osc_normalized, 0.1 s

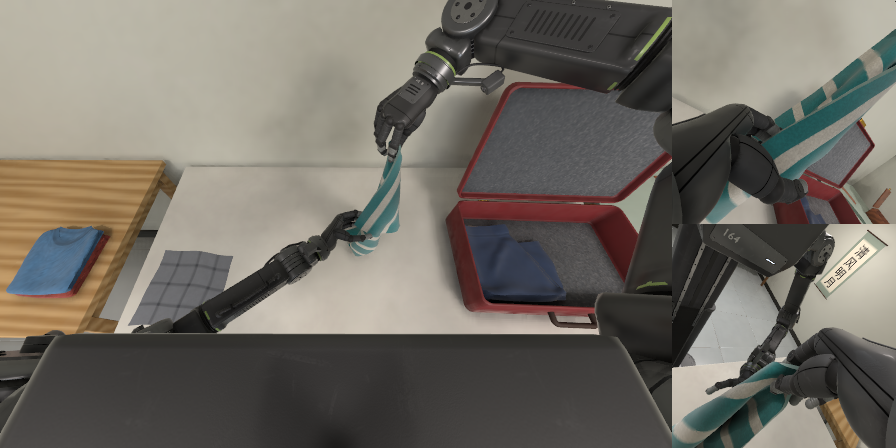R 447 -102 1266, -11 13 -98, -63 76 17, 0, tips 14 39 105, 20 46 107, 2 43 106, -11 38 102, -23 40 92. L 405 -77 1065, -1 -100 0, -100 1 0, 38, tips 12 -14 105, 18 -65 105, 3 -65 105, -11 -65 102, -23 -67 92. Base. Head 0 60. Camera 121 0 1574, 50 0 -87, 0 -100 0

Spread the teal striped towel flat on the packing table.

[0.000, 0.000, 0.000, 0.000, 0.000, 0.000, 1.00, 0.000, 0.000, 0.000, 0.000, 0.000, 0.000, 0.000, 0.000, 0.000, 0.000, 0.000, 0.000, 0.000, 0.000, 0.000, 0.000, 0.000, 0.000, 0.000, 0.000, 0.000, 0.25, 0.000, -0.007, 0.000, 0.000, 0.007, 0.000, 0.000, 0.008, 0.000, 0.000, 0.007, 0.000, 0.000, 0.007, 0.000, 0.000, 0.000, 0.000, 0.000, 0.000]
